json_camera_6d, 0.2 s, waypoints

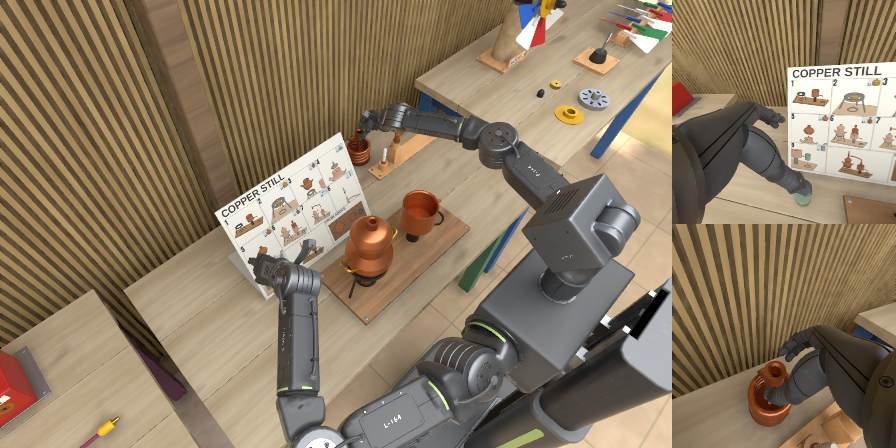R 85 -308 1401, -52 45 73, 12 -81 58, 46, tips 12 10 104, 20 68 105, 5 69 106, -9 34 55, -18 33 50. L -133 91 983, 16 7 98, 96 23 -17, 81, tips 12 10 103, 20 -88 105, 5 -89 105, -8 -34 56, -18 -33 50. Base. Camera 1099, 0 -57 -82
{"right": {"position": [0.085, -0.308, 1.401], "rotation": [-0.849, -0.383, -0.364, 0.118, -0.809, 0.576], "gripper": 0.046, "thumb": [0.012, 0.010, 0.104], "index": [0.020, 0.068, 0.105], "middle": [0.005, 0.069, 0.106], "ring": [-0.009, 0.034, 0.055], "little": [-0.018, 0.033, 0.050]}, "left": {"position": [-0.133, 0.091, 0.983], "rotation": [0.242, -0.970, 0.034, 0.957, 0.233, -0.170], "gripper": 0.081, "thumb": [0.012, 0.010, 0.103], "index": [0.020, -0.088, 0.105], "middle": [0.005, -0.089, 0.105], "ring": [-0.008, -0.034, 0.056], "little": [-0.018, -0.033, 0.050]}, "base": [0.000, 0.000, 0.000]}

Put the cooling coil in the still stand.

{"right": {"position": [0.078, -0.301, 1.410], "rotation": [-0.848, -0.384, -0.365, 0.119, -0.810, 0.574], "gripper": 0.046, "thumb": [0.012, 0.009, 0.104], "index": [0.020, 0.069, 0.105], "middle": [0.005, 0.069, 0.106], "ring": [-0.009, 0.034, 0.055], "little": [-0.018, 0.033, 0.050]}, "left": {"position": [-0.133, 0.091, 0.983], "rotation": [0.243, -0.969, 0.035, 0.957, 0.234, -0.170], "gripper": 0.080, "thumb": [0.012, 0.011, 0.103], "index": [0.020, -0.089, 0.105], "middle": [0.005, -0.090, 0.105], "ring": [-0.008, -0.034, 0.055], "little": [-0.018, -0.032, 0.050]}, "base": [0.000, 0.000, 0.000]}
